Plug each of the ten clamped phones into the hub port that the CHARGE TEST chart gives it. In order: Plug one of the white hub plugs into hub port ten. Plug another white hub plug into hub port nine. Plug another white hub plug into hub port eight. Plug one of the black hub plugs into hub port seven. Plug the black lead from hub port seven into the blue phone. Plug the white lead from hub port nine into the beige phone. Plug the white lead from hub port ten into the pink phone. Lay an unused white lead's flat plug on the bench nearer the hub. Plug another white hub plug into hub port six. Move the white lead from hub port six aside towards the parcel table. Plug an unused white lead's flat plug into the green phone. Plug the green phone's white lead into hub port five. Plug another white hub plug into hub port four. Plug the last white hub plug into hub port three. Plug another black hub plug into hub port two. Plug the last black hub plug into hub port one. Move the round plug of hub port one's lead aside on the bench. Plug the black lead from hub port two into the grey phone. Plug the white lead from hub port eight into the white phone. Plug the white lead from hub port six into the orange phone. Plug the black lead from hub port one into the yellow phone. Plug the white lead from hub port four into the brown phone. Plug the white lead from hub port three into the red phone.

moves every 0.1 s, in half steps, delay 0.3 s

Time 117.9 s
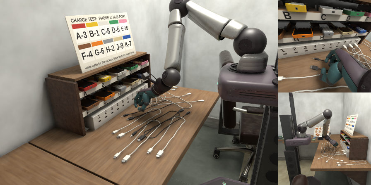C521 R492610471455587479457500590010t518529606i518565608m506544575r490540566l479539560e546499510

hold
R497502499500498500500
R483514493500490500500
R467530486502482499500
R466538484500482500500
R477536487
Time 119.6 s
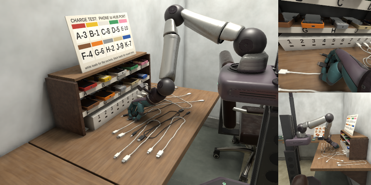C521 R486619468457587474448500585005t518532606i518562608m506544574r490540566l479539560e542506509

Rt501509496i502490495m500500497r500500497l501500497
Rt501510496i502489495m500500497
Rm500500497r500500497l501501497
Rt500511495m500500497r500500497
Rm500500497l500500498
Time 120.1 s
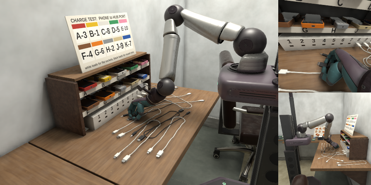C521 R486619468457587474448500585004t518533606i519560607m506544572r490540564l479539557e542506509

Ri502489494m500500497r500500497l500500498
hold
Rm500500497r500501497l500501498
R508480502500504500500
R516446509500508500500m500500497r500501498l500501498e523454501
R527406517500522500500t500509496i502490495m500501497r500501498e539420497
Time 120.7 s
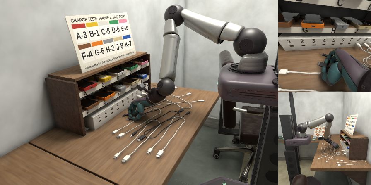C521 R486619468457587474448500585004t518533606i518560608m506544567r490540559l479540554e542506509

R537376526500538500500t500506498i501493497e550400484
R546368534500554500500t500505498r499501499l500501499e556390474
R554374545500564500500t500507497r499501499e560396472
R562404564500570500500i502492495e554422482
R568450583500572500500t501509496i502491495r500501499e538460498
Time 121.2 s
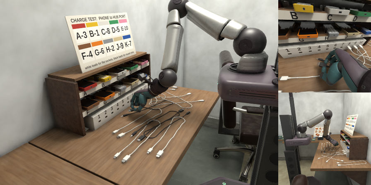C521 R490602472454587481462500593004t518533606i518560608m506545563r490542557l478541551e550489507

R565508594500574500500t501510495i502489494e505508513
R551562589500574500500t501511495r500501500e466558521
R522598577502570499500e437596523
R489614568502564499500
R464600559502550499500
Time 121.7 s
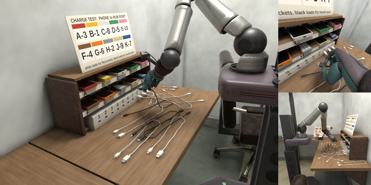C521 R504592491451586509520501598004t518533606i518559608m506545563r490543556l478542551e556483507

R448574551500532500500
R450542541500516500500
R464518526
R481504515
R490500508t501507497i502491496
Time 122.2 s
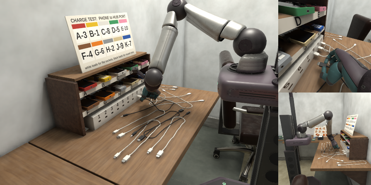C521 R498611503457587526551500586004t518533606i518560608m506545563r490543556l478542551e544502509

Rt500504498i501494497
R499498503
R501498502
hold
hold
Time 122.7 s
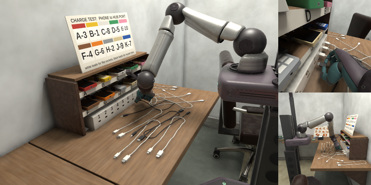C521 R494612506458587526552500585004t518533606i518559609m506545563r490543556l478542551e544504509

R497498504
R495498507
R493498508
R494498506
R496498505
R495500503
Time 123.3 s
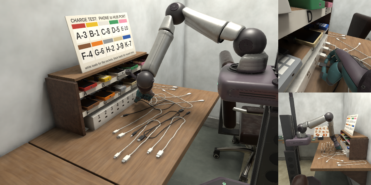C521 R493612507458587526552500585004t518533606i518559609m506545563r490543556l478542551e544504509

R496500505
R495500503
Rt500505498
Rt501506497i502492496
R499498503t501507497i502491495
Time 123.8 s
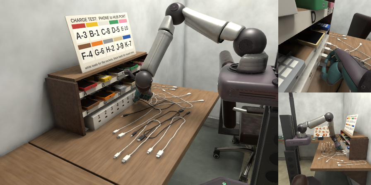C521 R492612508458587526552500585004t518533606i518560609m506545563r490543556l478542551e544504509

Rt501509496i502490494
Rt501510496i502489494
Rt502513494i503486492
R498498501500502500500t503520489i504480487
Rt503521488i502479485
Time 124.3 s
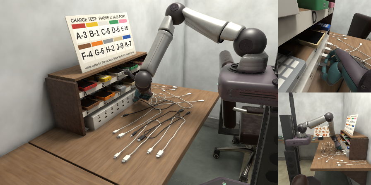C521 R492612508458587526552500585004t517533606i518560608m506545563r490543556l478542551e544504509

R496498500501504502500t503521487i499478484
R496500502500506500500t504520489i502479486
R495498503500508500500t505521488i504479485
R493498504500508500500t505522487i504478484
R493498504500508500500
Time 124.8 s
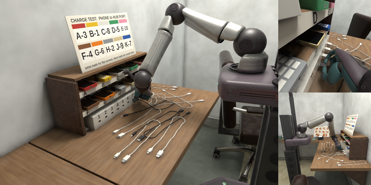C521 R491612508458587527554500584003t516534606i519560609m506545563r490543556l478542551e543504509

R491500505
R490500508501506502500
R490498508
R489498508
R487498509
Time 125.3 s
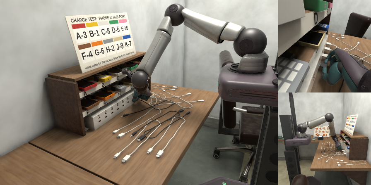C521 R490612508460587529558500581003t515534606i518560609m506545563r490543556l478542551e542505508

R485498510
R485498510
R486498508t508522487
R487498509
R487498509
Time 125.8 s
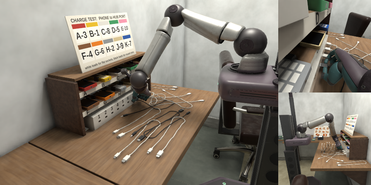C521 R490612509460587530559500580003t514534606i518560609m506545563r490543556l478542551e542506508

hold
R489496508
hold
hold
R501500502500500500500t506522486
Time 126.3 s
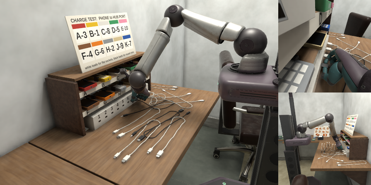C521 R489612509460587530560500580003t514534606i518560609m506545563r490543556l478542551e542506508

hold
hold
hold
R503498501
hold
hold
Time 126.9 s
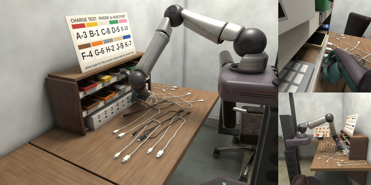C521 R489612509460587530560499580003t514534606i518560609m506545563r490543556l478542551e542506508

hold
Rt504516491i503484490
Rt501505498i501495498
Rt500499500i500501500
Rt499496500i499504500
Rt500494501i499507500m500500501
Rt502494501i499506499m500499505r500500503l500499501
Rt503498500i499505499m500500506r500499504l501498505
R503500501i499504499m500500506r500498507l500498504
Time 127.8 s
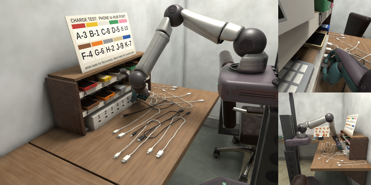C521 R489612509460587530560499580008t514530607i518562609m506545563r490543556l478542551e542506508

R503498501m500500506r500499504l501498506
R506492499m500499505r500500503
R511480494498498501500t501503500i500500501m500499504r500499504l501499504
R528462480498486501500t502506498i501495499m500500501r500499502l500500501
R540448460500468500500t502514494i502487495m500500497r500499499l500501499
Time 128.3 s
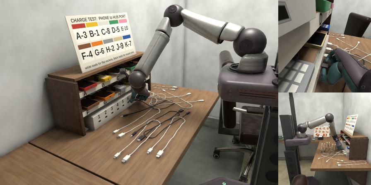C521 R489612509460587530560499580012t517528607i517566607m506544572r490542563l479539557e542506508

R534448441500444500500t500501500i500497501m500500501r500500501l500500501
R516456430500426500500t500504499i500496499m500501500r500499500l501500500
R495472423500416500500t499493503i499504503m500500503r500500502l501500502e529452495
R482484421500412500500t500496501e523468501
R472506424500412500500t500496502m500500501l500500501e513490507
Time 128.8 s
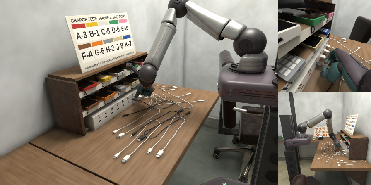C521 R494602500453587517534500594001t518535605i518560607m506543573r490540565l479539559e548493507

R469528430500418500500e501510511
R469552447498438501500e484540513
R474562464498462501500e474554512
R483548482498482501500
hold
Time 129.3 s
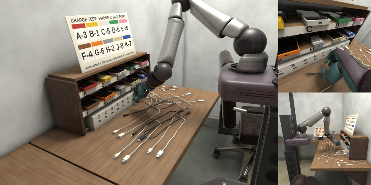C521 R488605483452587487473499596006t518532607i518562608m506544574r490540566l479539560e550492508

hold
hold
R498502501500502500500t500499500i500501500
R479514491500512500500
R463530482500522500500
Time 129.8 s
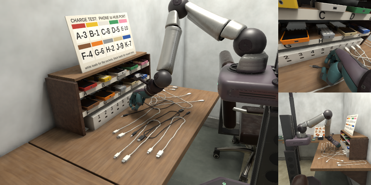C521 R485611480453587483465500594006t518532607i518562608m506544574r490540566l479539560e547497509

R461538478
R473536483500510500500
R489524492
R499514498501502502500
hold
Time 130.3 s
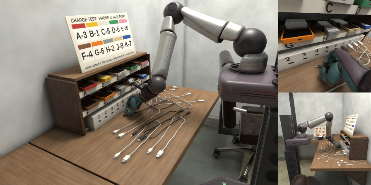C521 R479617477452587487475500597007t518531607i518563608m506544574r490540566l479539560e540505505

hold
hold
Rt499505500i500495500
hold
hold
Rt500502500i501495500
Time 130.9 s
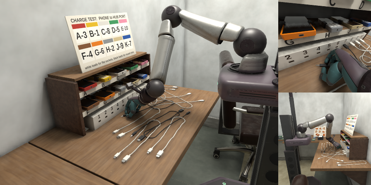C521 R479619477451587488476500597006t518532606i518562608m506544574r490540566l479539560e538507504

Ri501495500
Rt500498499i500498499
Rt500504497i501494496m500500498r500500498l500500498
Rt501509495i502490494m500500497r500500497
R502500499t501508497i502493497m500500497l501500497
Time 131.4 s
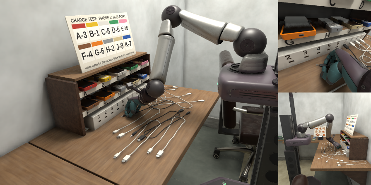C521 R479619477451587488476500597001t518534606i519556608m506544574r490540566l479539560e538507504

Rt500504498i500496498m500500497r500500497l501501497
Ri500495498m500500497r500500497
Rt500505498m500500497l501500498
Rm500500497r500500497l500500498
Rt500507498i501494497m500500497l500500498
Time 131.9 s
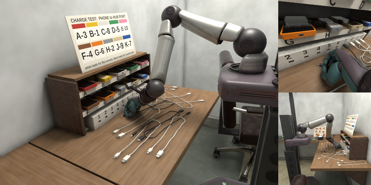C521 R479619477451587488476500597000t518535606i519555608m506544570r490540562l479540556e538507504

R503494501t500509496i501492495m500500497r500501497l500500498
R511464508500504500500i501491495m500500497l500501498
R522424515500508500500r500501498l500501498e535438510
R534386529500518500500t500505498i501495497m500501498r500501498e559404511
R544366542500526500500l500501499e575390507
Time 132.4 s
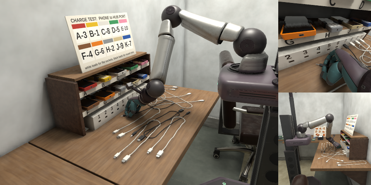C521 R479618477451587488476500597000t518536606i519555608m506544565r490541558l479540553e539505504

R551366561500534500500t500506497i501494496r499501499l500501499e586386503
R557374579500540500500t501507497i502493496r499502499e595394503
R560400602500544500500t501508496i502492495e594414506
R562428621500546500500t501510495i502491495r500501500e588436511
R565462636500548500500i501490494e574462519
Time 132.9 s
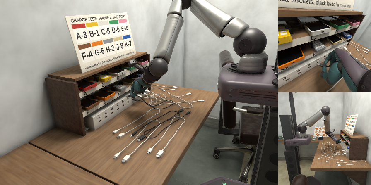C521 R488591488450586498496500600000t518536606i519555608m506545563r490542556l478542551e555483506

R566486642500548500500t501511494i501489493e562482526
R576504639500546500500t501507496i501492495e552494529
R589516629500544500500t500505498i500495497m500501499e549498530
R606530602502538499500e541504530
R607542576502534499500i500495497
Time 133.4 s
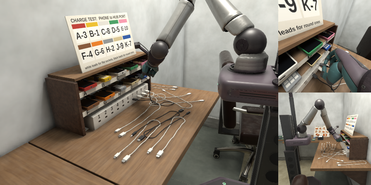C521 R502582517452586515531500595000t518536606i520555608m506545563r490543556l478542551e572474510

R558542557502524499500
R503536551500514500500
R473522538
R476510522
R487500509
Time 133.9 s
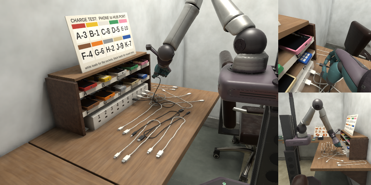C521 R518590535457586526552500586000t518536606i519555608m506546562r490543556l478542551e576477516

R493498504
hold
hold
hold
hold
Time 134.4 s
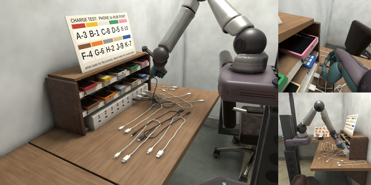C521 R514592539457587526552500585000t518536606i519555608m506546562r490543556l478542551e575479518

R499498503498504496500
R496500505497506495500
R494500506
R496500505
R496498505
R496498505
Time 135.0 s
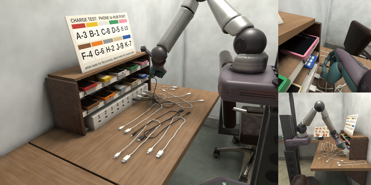C521 R513592539460588526554500584000t518536606i519555608m506546562r490543556l478542551e574480518

R495498503
R495500503
hold
hold
hold
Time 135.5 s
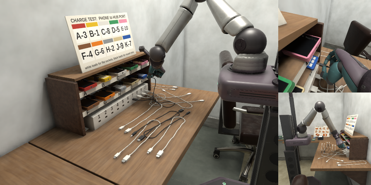C521 R512592540460588526554500584000t518536606i519555608m506546562r490543556l478542551e573480518

R500498500500502500500t501507496i502493496m500499501
R500498500500504500500t501512493i502488493m500499502r500499501l501500501
R497498499500506500500t502518489i503484489m500499501
R496498500500508500500t503519488i503482487
R491498500500510500500t503521486i502480485r500501499
R492498502500508500500l500500499
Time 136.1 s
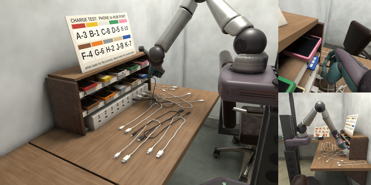C521 R512592541461588527556500583000t518536606i521555608m506545563r490543556l478542551e573481518

R492498502500508500500m500501499
R490498503500506500500t505521486
R492498502500508500500
R492498502500506500500
R490498503500506500500
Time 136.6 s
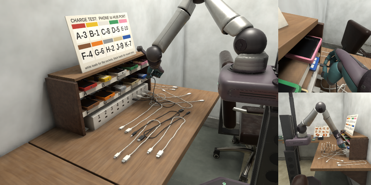C521 R510592541463588529561500579000t516536606i519556609m506545563r490543556l478542551e570482518

R489498504
R488498507
R486498508
R486498508
R486498508
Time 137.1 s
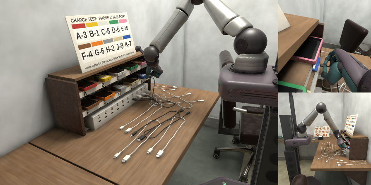C521 R509592541464588531564499577000t515537606i519556609m506545563r490543556l478542551e569483518

R486498508
R488498507
R489498506
hold
hold
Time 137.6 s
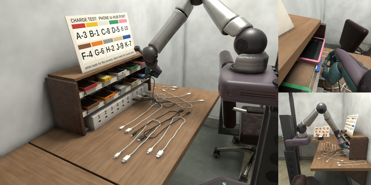C521 R508592542464588531564499577000t514537605i519556609m506545563r490543556l478542551e568484518

R493498504
Rt508520487i505479483
R500500500
hold
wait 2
R502498499
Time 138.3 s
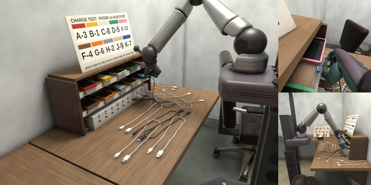C521 R508592542464588531564499577000t515537606i519556609m506545563r490543556l478542551e568484518

hold
hold
hold
hold
hold
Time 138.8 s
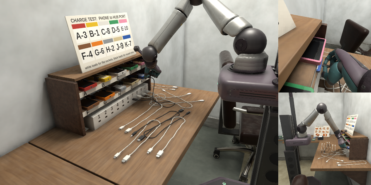C521 R508592542464588531564499577000t515537606i519556609m506545563r490543556l478542551e568484518

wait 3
Rt504512494i502487492
Rt500501499i500498499
Rt500498500i500502500
Rt499496500i498504500
Rt500495502i499505500
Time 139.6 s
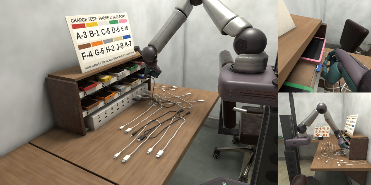C521 R508592542464588531564499577000t516536606i520556609m506545563r490543556l478542551e568484518

Rt500496500
Rt501499500i500503499m500499505r500500503l500499501
Rm500499506r500497506l501498505
Rt501501500i500501499m500500506r500498504l500498504
Rm500500506r500498506l501498504
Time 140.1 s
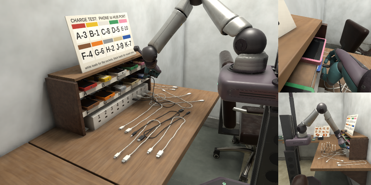C521 R508592542464588531564500577007t516531606i518561609m506545563r490543556l478542551e568484518

R511500494m500499505r500499505l500499505
R530500484m500499504
R539502479
R530500484i500499500m500500501r500500501
Rm500500501
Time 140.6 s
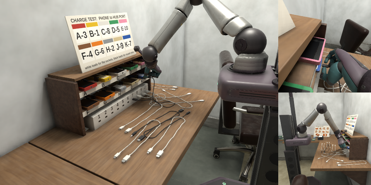C521 R509592541464588531564499577006t517532606i518562608m506544573r490540565l478539559e569483517

hold
hold
R503498501
R504496503
hold
R503498501
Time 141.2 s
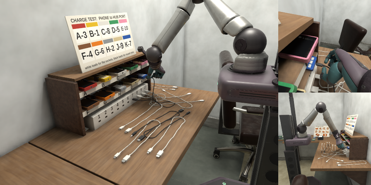C521 R513592540464588531564499577005t517532606i518561608m506544574r490540566l478539559e570482517

R502500499
Rt500505500i500495500
hold
Ri500495500
Ri501495500
Ri501495500
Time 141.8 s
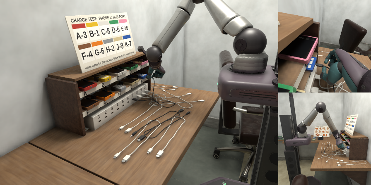C521 R513592540464588531564499577000t517535606i518558608m506544574r490540566l478539559e570481517

Rt501497500i501495499
Ri501495499
Ri500495499
R500498500t500503499i500498499
R497496499t501510496i501493495m500500497r500500497l501501498
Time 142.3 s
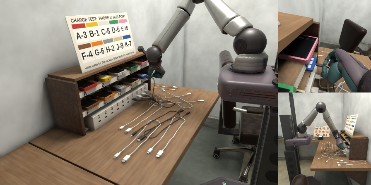C521 R513592540464588531564499577000t517535606i520551608m506544574r490540566l478539559e570481517

R493496499t501513495i502492494
R488496502t502512494i502490493m500500497r500500497l501501497
R483496507t502514492i502488491m500500497r500500497
R481496511t502516491i503486490m500500497r500500497l500500498
R479498512t503518489i504484488m500500497r500500497l500500498
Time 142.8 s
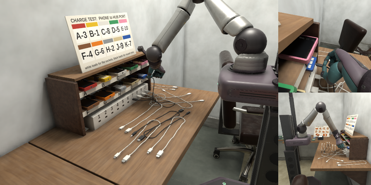C521 R513592540464588531564499577000t517537606i520550607m507544571r490540563l479540557e570482517

Rt503519488i504482487m500500497r500500497l500500498
Rt504521486i505481485m500500497l500501498
Rm500500497r500501497l500501498
Rm500500497l500501498
Rl500501498
Rm500501498r499501499
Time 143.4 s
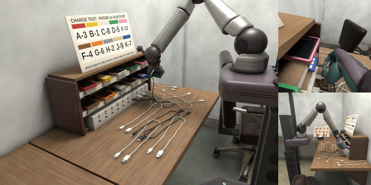C521 R512592540464588531564499577000t517539606i519550607m507544566r490540559l479541554e570482517

hold
R498500501500500500500r500501499l500500499
Rr500502499
hold
Ri505481485
hold
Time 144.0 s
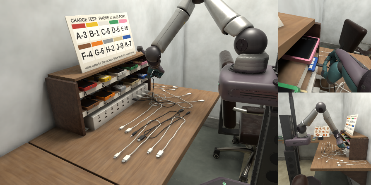C521 R512592540464588531564499577000t518539606i519550607m507545563r490542556l478542551e570482517

R502498499
hold
Rt503521485i505481484
hold
hold
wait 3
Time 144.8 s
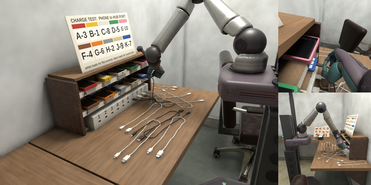C521 R512592540464588531564499577000t517539606i520549607m507545563r490543556l478542551e570482517

hold
Rt503518488i504484488m500500501r500499501l500500501
Rt501507495i501496495m500498504r500499502l500499503
Rt500497499i499508500m500498507r500497506l500499505
Rt500494500i499511500m500499506r500498506l501498505
Rt501494501i499510501m500500504l501499503
Ri499506501m500500502l500500502
Rt500498501i499501501m499501505r500500502l500500502
Ri500499500r500500502
R504492498t500501500m500500502r500500502
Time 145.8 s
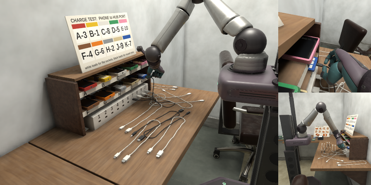C521 R512592540464588531564499577003t518534606i518561608m507543570r490540562l478540556e570482517

R507484496t500498500i500502500m500500501r500500502l501500501
R523470488501508502500
R547458477501520502500t500497500
R569458472501540502500l500499501
R584466470500560500500
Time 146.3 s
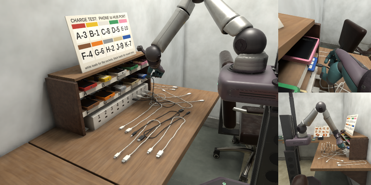C521 R513590540464588531565499576005t518532607i518562608m506543574r490540565l478540559e571480516

R587482475500576500500
R585494481500584500500
R582504487500586500500e496520518
R578510489502586499500
R578514492502588499500
